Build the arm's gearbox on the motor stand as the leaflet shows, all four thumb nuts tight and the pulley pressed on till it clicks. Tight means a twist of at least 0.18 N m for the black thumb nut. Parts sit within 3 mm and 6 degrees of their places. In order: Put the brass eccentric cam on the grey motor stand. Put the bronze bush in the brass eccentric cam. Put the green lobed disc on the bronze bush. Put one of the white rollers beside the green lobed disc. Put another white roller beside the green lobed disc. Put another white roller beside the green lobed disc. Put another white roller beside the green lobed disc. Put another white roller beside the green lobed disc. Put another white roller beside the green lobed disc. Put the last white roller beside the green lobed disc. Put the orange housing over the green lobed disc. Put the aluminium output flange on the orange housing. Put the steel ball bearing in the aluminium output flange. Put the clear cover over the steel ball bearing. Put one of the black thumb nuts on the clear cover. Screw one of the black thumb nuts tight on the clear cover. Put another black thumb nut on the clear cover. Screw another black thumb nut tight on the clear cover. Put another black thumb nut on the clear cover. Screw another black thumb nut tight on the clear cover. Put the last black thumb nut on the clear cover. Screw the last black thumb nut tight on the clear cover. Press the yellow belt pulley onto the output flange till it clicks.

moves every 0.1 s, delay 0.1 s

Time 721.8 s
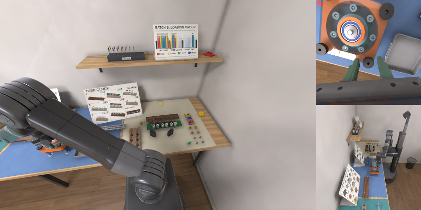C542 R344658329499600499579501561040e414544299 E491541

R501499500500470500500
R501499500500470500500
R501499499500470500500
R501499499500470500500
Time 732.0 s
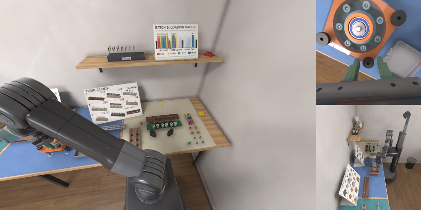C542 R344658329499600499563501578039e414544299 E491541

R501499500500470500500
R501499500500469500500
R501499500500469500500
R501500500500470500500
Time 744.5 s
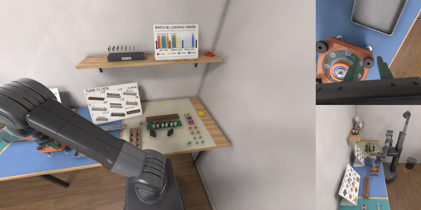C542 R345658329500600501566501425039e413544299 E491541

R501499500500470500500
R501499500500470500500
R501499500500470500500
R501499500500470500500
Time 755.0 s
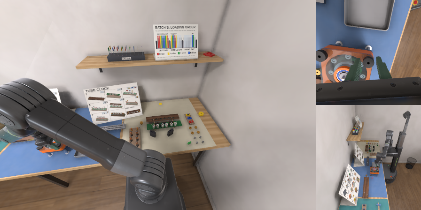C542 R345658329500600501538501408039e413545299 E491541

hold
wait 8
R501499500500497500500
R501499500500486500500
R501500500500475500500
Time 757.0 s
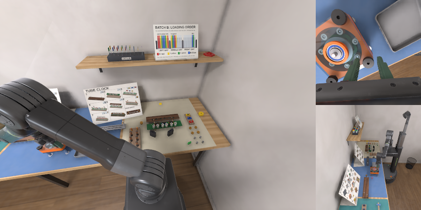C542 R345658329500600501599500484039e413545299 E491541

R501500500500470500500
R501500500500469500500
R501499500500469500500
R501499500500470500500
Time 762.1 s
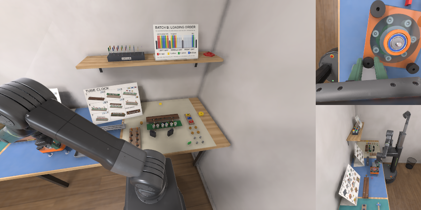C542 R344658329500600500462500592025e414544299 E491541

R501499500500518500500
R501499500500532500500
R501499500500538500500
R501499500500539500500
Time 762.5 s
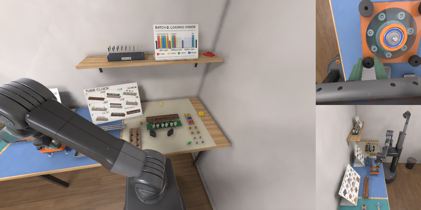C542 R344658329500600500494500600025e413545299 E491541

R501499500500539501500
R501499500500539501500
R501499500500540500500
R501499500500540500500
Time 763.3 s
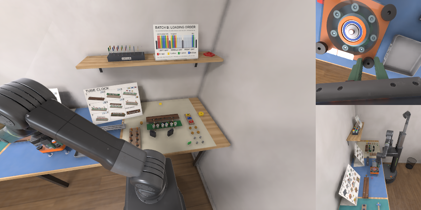C542 R344658329500600500591500542025e413545299 E491541

R501499499500527500500
R501499499500518501500
R501500500500514501500
R501499500500514500500
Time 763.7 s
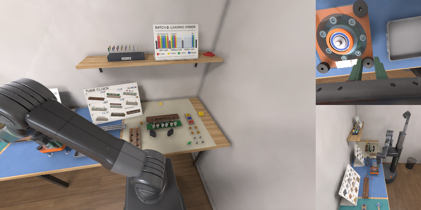C542 R345658329500600500600500506026e413545299 E491541

R501499500500514500500
R501499500500513500500
R501500500500513500500
R501500500500513500500
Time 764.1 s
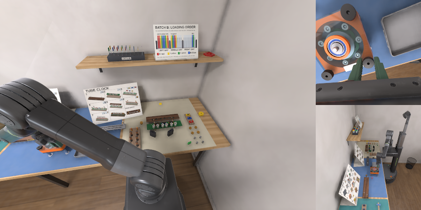C542 R345658329500600500599500486026e413545299 E491541

R501499500500516500500
R501499500500525500500
R501499499500534501500
R501499499500539501500
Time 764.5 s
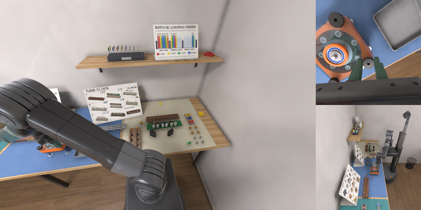C542 R345658329500600500589500455026e414544299 E491541

R501499500500540500500
R501500500500539500500
R501500500500535500500
R501499500500522500500
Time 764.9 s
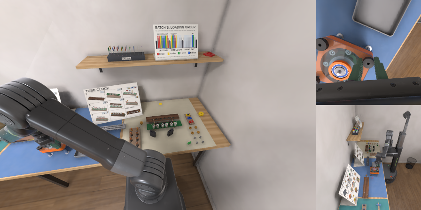C542 R345658329500600500550501413026e413545299 E491541

hold
hold
R501499500500500500515
R501499500500500500514
hold
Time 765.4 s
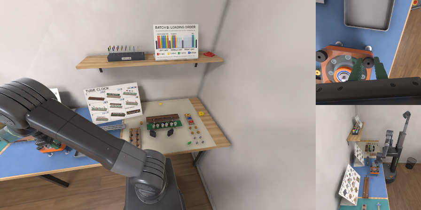C542 R345658329500600500538500408025e414544299 E491541

hold
hold
hold
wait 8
R501499500500497500500
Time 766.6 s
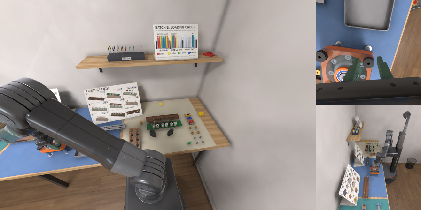C542 R345658329500600500538500408039e414544299 E491541

R501499500500486500500
R501500500500475500500
R501500499500470500500
R501499499500469500500
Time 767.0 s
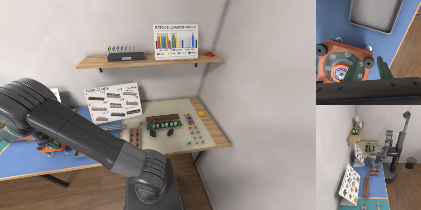C542 R345658329500600500561500421039e413545299 E491541

R501499500500470500500
R501499500500470500500
R501499500500470500500
R501499500500470500500
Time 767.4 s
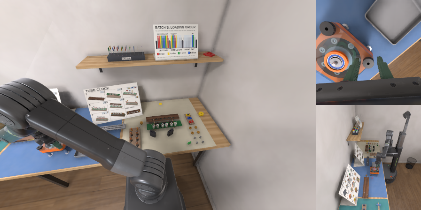C542 R345658329500600500590500456039e413545299 E491541

R501499500500470500500
R501499500500470500500
R501499500500470500500
R501500499500469500500
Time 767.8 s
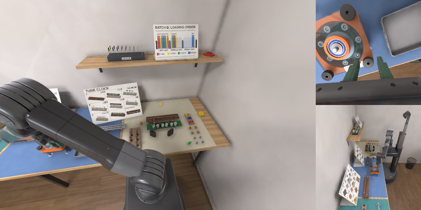C542 R345658329500600500600500501039e413545299 E491541

R501500499500469500500
R501499500500470500500
R501499500500470500500
R501499500500470500500
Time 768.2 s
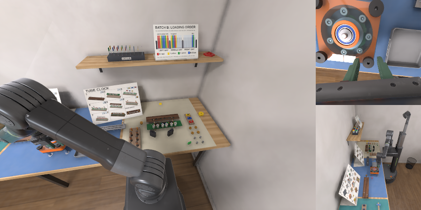C542 R345658329500600500589500546039e413545299 E491541

R501499500500470500500
R501499500500470500500
R501499500500470500500
R501499500500470500500
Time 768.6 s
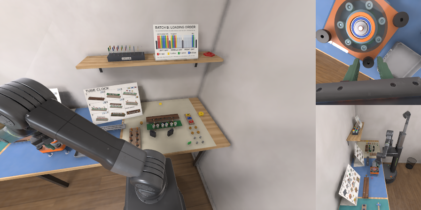C542 R344658329500600500559500581039e414544299 E491541

R501500500500470500500
R501500500500470500500
R501499500501469500500
R501499500501469500500
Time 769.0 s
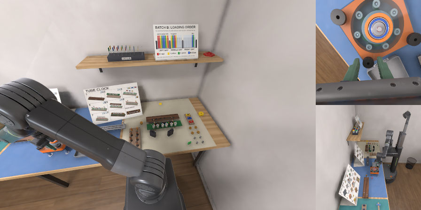C542 R344658329500600500516500599039e414544299 E491541

R501499500500470500500
R501499501500470500500
R501499501500473500500
R501499500500484500500
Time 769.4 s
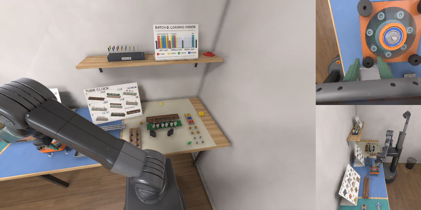C542 R344658329500600501470499595039e414544299 E491541

hold
hold
hold
R501500499
hold
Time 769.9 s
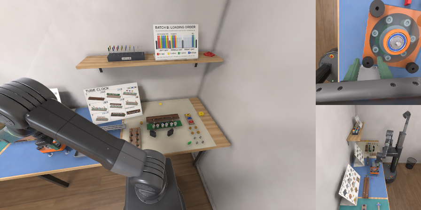C542 R344658329500600500462500592039e414544299 E491541

hold
R501499500500500500493
hold
hold
R501499500500500500493
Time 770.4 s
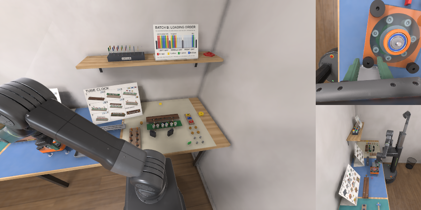C542 R344658329500600500462500593032e414544299 E491541

hold
R500499500500500500493
hold
hold
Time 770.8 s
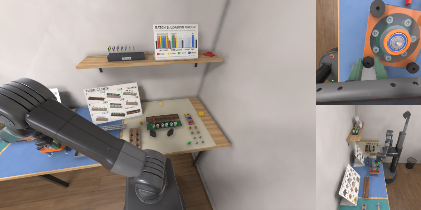C542 R344658329500600500462500593025e413545299 E491541

R501499500
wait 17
R501499500500504500500
R501499500500518500500
R501499500500532500500
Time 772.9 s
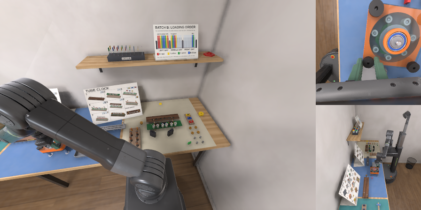C542 R344658329500600500473500596026e414544299 E491541

R501499500500538501500
R500499500501539501500
R501499500501540500504
R501500500500537500500
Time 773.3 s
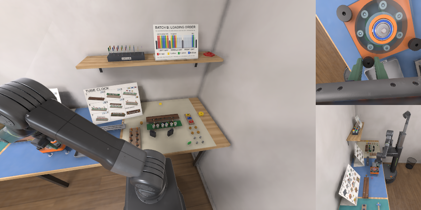C542 R344658329500600500524500597026e413544299 E491541

R501500500500527500500
R501500500500518500500
R501499500501514500500
R501499500500513500500
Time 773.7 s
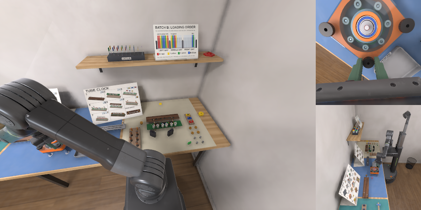C542 R344658329500600500560499580026e413545299 E491541

R501499500500513500500
R501499500500514501500
R501499500500513501500
R501499500500513500500
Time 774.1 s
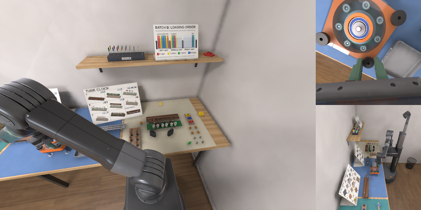C542 R344658329500600500575500567025e414545299 E491541

R501499500500516500500
R501499499500525500500
R501499499500535500500
R501500500500536500500
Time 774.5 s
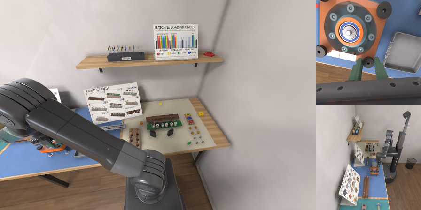C542 R345658329500600500594500535026e413545299 E491541

R501500500500527500500
R501500500500518500500
R501499500500514500500
R501499500500513500500
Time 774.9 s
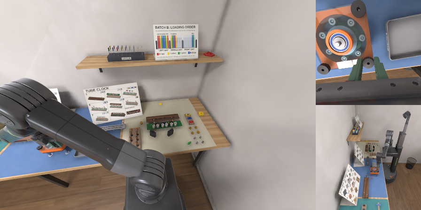C542 R345658329500600500600500503026e413545299 E491541

R501499500501513500500
R501499500501513500500
R501499499500513500500
R501499500500514501500
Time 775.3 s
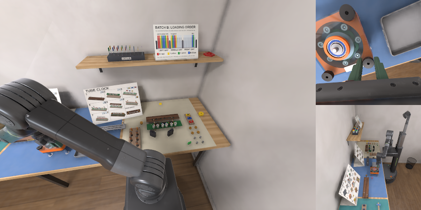C542 R345658329500600500599500483026e413545299 E491541

R501499500500516501500
R501500500500525500500
R501500500500534500500
R501499500500538500500
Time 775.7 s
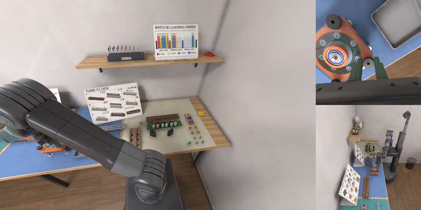C542 R345658329500600501586501449026e413545299 E491541

R501499500500540500500
R501499500500540500500
R500499500500536501500
R500499500500521501500
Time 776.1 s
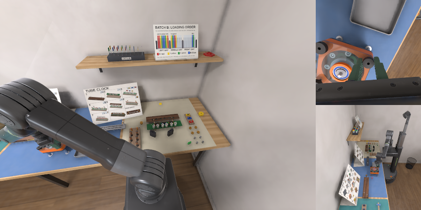C542 R345658329500600501544501410026e414545299 E491541

R501499500500507500500
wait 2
R501499500500500500515
R501499500500500500514
hold
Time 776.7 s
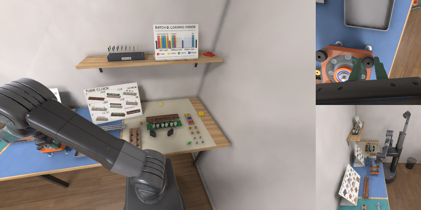C542 R345658329500600500538500408025e414545299 E491541

hold
hold
hold
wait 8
R501499500500497500500
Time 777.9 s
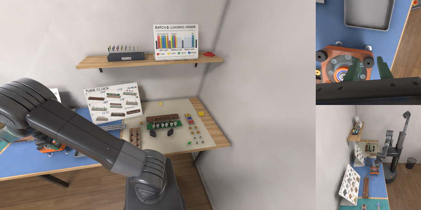C542 R345658329500600500538500408039e413545299 E491541

R501499500500486500500
R501500500500475500500
R501500500500470500500
R501499499500469500500
